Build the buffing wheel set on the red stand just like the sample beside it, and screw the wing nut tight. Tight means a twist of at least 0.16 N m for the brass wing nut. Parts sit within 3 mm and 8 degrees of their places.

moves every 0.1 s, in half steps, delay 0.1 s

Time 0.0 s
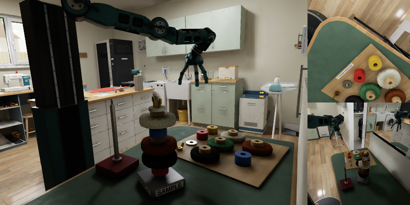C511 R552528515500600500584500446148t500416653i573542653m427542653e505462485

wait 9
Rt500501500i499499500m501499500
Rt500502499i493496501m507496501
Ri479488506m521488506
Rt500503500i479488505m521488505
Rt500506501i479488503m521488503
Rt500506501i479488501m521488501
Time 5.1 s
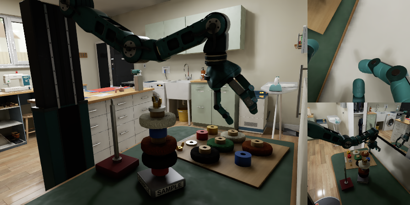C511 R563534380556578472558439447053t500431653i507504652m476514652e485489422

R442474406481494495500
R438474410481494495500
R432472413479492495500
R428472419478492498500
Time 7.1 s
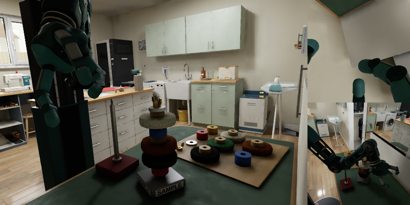C511 R471510326551563442582444511053t500431653i507504652m476514652e441508409

R393498528491502527500
R393498535494502528500
R395500540497504527500
R400502545497506527500
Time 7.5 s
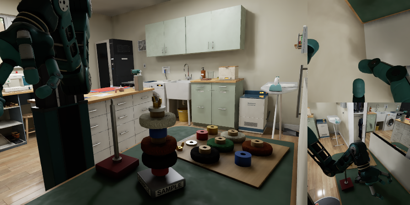C511 R448510332539567437591461514053t500431653i507504652m476514652e434513414

R402502553499508526500
R405504558500508528500
R409504563502510527500
R413504568504510526500
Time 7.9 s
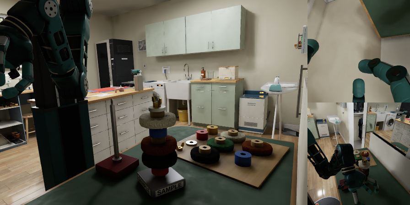C511 R427510342522573435597478509053t500431653i507504652m476514652e428517421

R420502570505510524500
R427504567506510521500
R445504553506510517500
R467502536504508511500
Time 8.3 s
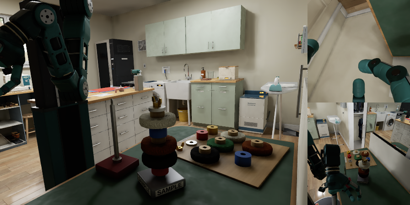C511 R409511356505577436600495502053t500431653i507504652m476514652e425521430

R486500518
hold
hold
hold
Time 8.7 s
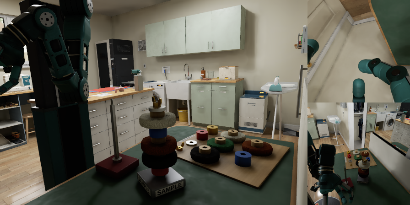C511 R405511361499578438600500499053t500431653i507504652m476514652e425522433

B500500502
B499500507
B499500515
R500500500 B498500523
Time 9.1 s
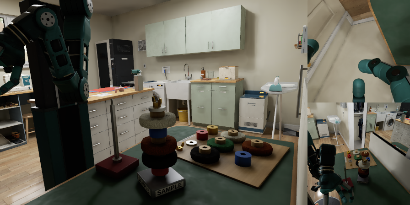C511 R406511361500578438600500500053t500431653i507504652m476514652e425522433

B498500531
R502500499 B497500539
B496500547
B495500553
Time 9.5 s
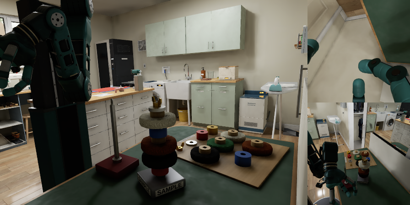C511 R415511362506578438600500509053t500431653i507504652m476514652e427522435

R501500502 B495500559
B495500565
B494500571
B493500575
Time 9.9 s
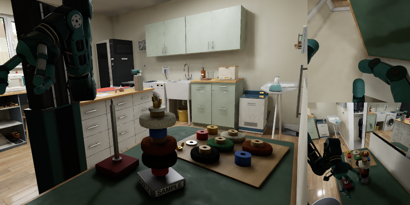C511 R435511366518578440596500529053t500431653i507504652m476514652e432522440

B493500579
R500500500500498500500 B493500582
B493499585
B492499588
